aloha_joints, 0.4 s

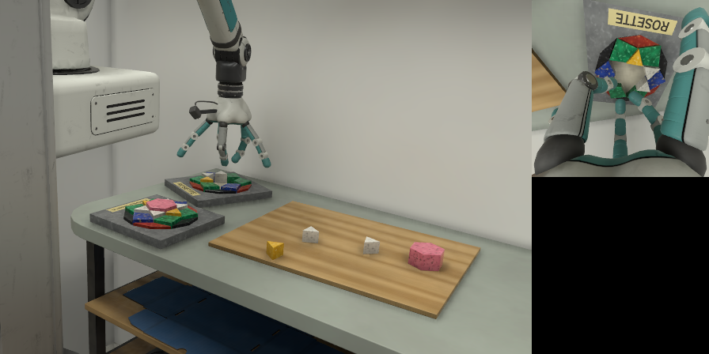R joints -5 60 73 0 46 -5, 709 62 93, 1 0 -100, 98 19 1, 28, tips 0 -21 146, 105 -34 135, 13 18 147, -13 18 147, -104 -34 136. Torso joints 842. Base. Camera -445 -509 416, 89 36 -27, 39 -92 7
[-0.094, 1.044, 1.277, -0.002, 0.810, -0.091, 0.18, 0.000, -0.021, 0.146, 0.105, -0.034, 0.135, 0.013, 0.018, 0.147, -0.013, 0.018, 0.147, -0.104, -0.034, 0.136, 0.842, 0.000, 0.000, 0.000]

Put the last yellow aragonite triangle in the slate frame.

[0.002, 0.877, 1.619, -0.007, 0.643, 0.056, 0.17, 0.000, -0.022, 0.146, 0.114, -0.037, 0.128, 0.013, 0.017, 0.147, -0.012, 0.018, 0.147, -0.112, -0.037, 0.130, 0.842, 0.000, 0.000, 0.000]
